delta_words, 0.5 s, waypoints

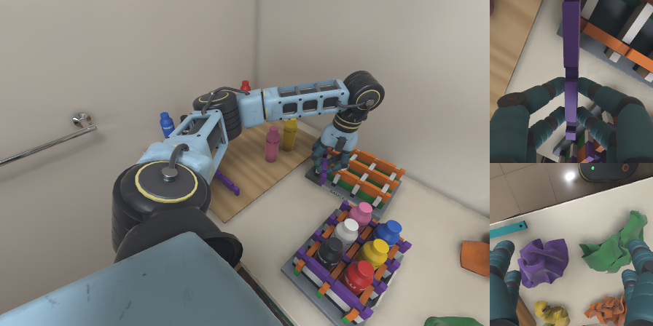R 421 291 -180, 0 100 0, -47 0 88, 112, tips 19 -66 131, 19 66 131, -19 66 131, -19 -66 131. L 223 442 435, -9 100 1, 96 9 -28, 5, tips 19 10 130, 19 -10 131, -19 -10 131, -19 11 131. Base. Head 62 45. Camera 1454, 0 71 71, 100 0 0

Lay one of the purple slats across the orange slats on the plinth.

R right 0 tipaway 0 L right 107 up 4 away 11 tipnear 1 cw 20 tipright 3 close 5t500472482i500541466m500541466r500458465 B500500500
